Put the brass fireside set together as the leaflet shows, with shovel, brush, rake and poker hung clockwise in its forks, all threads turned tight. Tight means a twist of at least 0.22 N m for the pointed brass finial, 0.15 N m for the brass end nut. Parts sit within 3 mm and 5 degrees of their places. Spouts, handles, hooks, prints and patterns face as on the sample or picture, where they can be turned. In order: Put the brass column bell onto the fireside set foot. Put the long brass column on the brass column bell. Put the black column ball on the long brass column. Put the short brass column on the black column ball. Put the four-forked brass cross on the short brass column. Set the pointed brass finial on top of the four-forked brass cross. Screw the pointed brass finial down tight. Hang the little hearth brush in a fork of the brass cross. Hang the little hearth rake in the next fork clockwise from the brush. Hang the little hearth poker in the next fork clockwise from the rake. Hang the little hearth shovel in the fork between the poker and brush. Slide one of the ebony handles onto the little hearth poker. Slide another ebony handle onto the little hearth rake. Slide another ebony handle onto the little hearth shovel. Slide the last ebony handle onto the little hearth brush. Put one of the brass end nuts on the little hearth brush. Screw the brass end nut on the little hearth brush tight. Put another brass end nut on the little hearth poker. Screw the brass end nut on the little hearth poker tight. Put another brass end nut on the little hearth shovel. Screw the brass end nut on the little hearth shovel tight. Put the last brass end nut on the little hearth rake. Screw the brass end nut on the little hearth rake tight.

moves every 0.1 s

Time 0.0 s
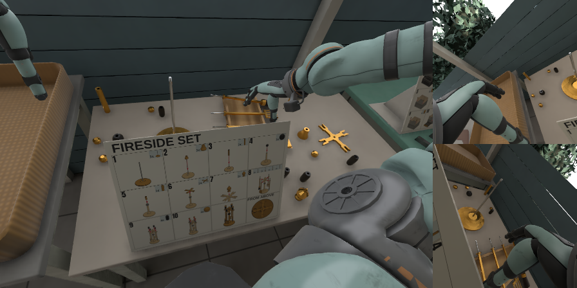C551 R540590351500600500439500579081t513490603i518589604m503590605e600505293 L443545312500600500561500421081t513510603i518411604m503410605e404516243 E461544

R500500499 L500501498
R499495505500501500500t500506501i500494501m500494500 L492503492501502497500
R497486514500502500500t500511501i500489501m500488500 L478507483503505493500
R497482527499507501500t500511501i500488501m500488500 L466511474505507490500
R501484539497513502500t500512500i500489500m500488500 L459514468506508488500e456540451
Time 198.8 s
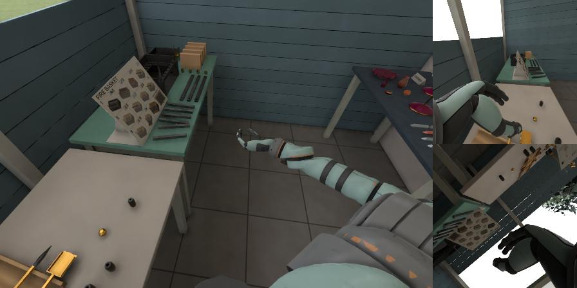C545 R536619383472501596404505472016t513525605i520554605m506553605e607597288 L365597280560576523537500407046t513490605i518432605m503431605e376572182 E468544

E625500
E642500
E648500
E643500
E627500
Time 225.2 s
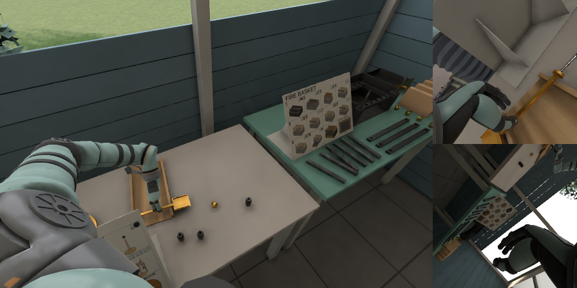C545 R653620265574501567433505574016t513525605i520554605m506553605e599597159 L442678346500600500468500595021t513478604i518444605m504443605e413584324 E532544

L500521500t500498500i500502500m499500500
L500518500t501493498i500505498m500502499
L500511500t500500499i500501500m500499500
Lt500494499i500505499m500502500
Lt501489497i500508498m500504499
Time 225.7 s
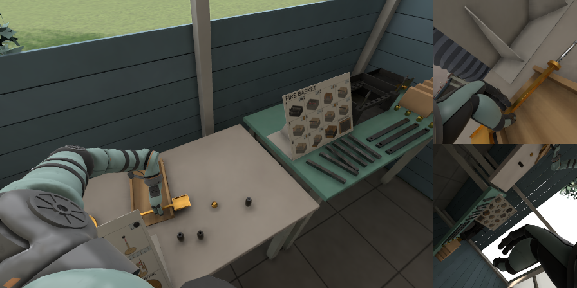C545 R653620265574501567433505574016t513525605i520554605m506553605e599597159 L442684346500600500468500595012t513472603i518450604m503445605e417590324 E532544

Lt500502501i500500501m500501500
Li500499502m500503501
Li500496501m500503501
Li500498500
Lm500505500
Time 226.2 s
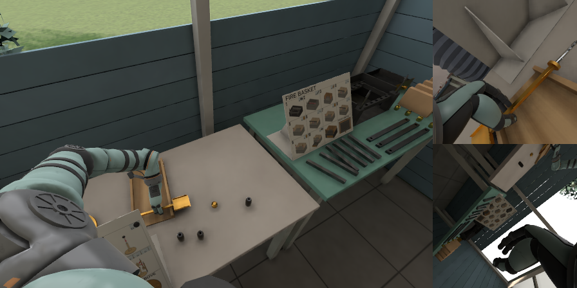C545 R653620265574501567433505574016t513525605i520554605m506553605e599597159 L442684346500600500468500595014t513475604i518448605m503450605e417590324 E532544

Lm500505500
Lm500505500
Lt500496499i500503499m500501499
Lt501489497i500508497m500501498
Lt501482494i499512496m500504497
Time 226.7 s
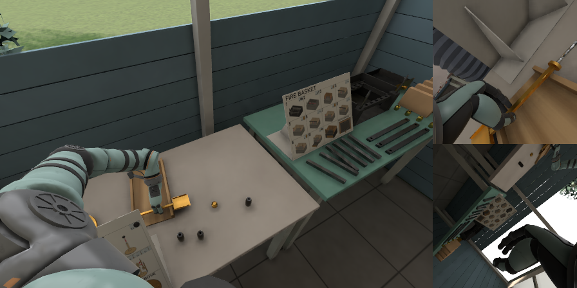C545 R653620265574501567433505574016t513525605i520554605m506553605e599597159 L442684346500600500468500595005t513470603i518452604m503453604e417590324 E532544

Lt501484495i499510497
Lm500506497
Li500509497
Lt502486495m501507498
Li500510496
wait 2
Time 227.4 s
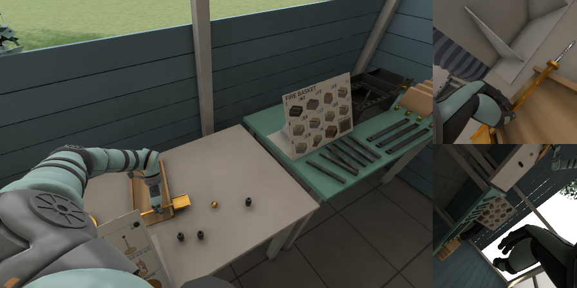C545 R653620265574501567433505574016t513525605i520554605m506553605e599597159 L442684346500600500468500595003t513469604i518454604m504454605e417590324 E532544

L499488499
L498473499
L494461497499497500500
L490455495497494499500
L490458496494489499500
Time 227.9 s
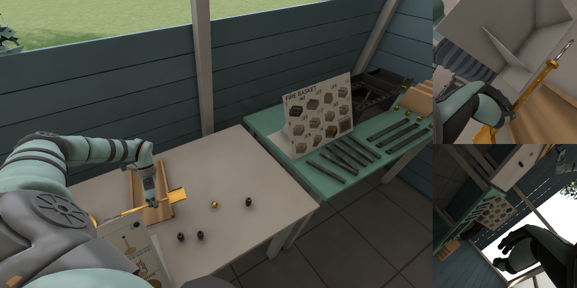C545 R653620265574501567433505574016t513525605i520554605m506553605e599597159 L439668345500600499465501594003t514470604i518454604m504454605e407577323 E532544

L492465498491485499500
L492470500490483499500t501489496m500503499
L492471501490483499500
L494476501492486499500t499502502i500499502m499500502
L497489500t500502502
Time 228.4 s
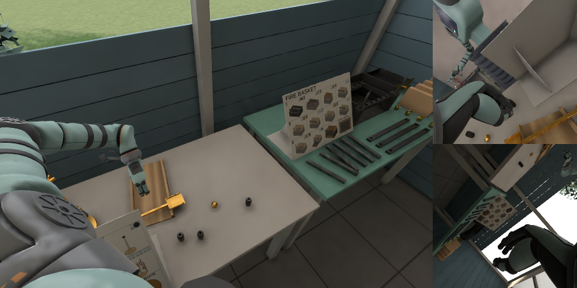C545 R653620265574501567433505574016t513525605i520554605m506553605e599597159 L436651345504599484440515578000t513464603i517456604m504459604e401567321 E532544

L499498500t500500502i500501501
Lt500498501i500503500
L501504499501501500500t500500499i500501500
L503514498505502501500t500505500i500496501m500494501
L505524497508505502500t500513500i500487500m500486500
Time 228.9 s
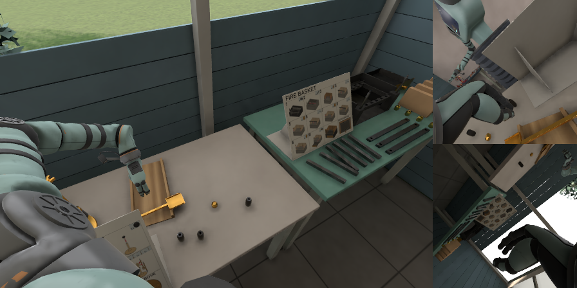C545 R653620265574501567433505574016t513525605i520554605m506553605e599597159 L436653345503599486440513579000t513466604i518455606m503457605e400568320 E532544

L506532497509508502500t500516500i500484500m501485500
L506535498509509502500m501486500
L504530499507508501500t500507500
L501522500505506501500m500496500
L500514500
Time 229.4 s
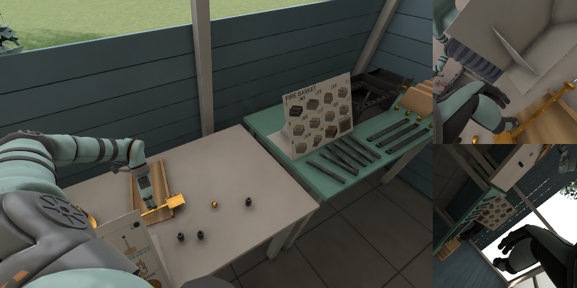C545 R653620265574501567433505574016t513525605i520554605m506553605e599597159 L438667344500600498451501587029t513481604i518439606m504440606e404576321 E532544

L500508500
L500505500
hold
hold
L498510501500502500500t500498500i500503500m500501500
